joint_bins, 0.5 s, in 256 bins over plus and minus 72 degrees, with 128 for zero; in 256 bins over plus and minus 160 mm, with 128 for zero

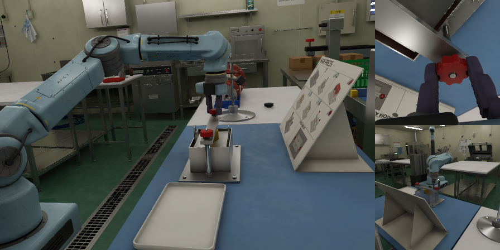R joints 18 61 -72 69 24 104 106, 471 -463 137, 0 0 -100, 64 77 0, 31. Torso joints 483. Camera -492 -551 364, 95 18 -27, 17 -98 -8

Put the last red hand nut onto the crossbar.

128 128 128 128 128 128 128 158 128
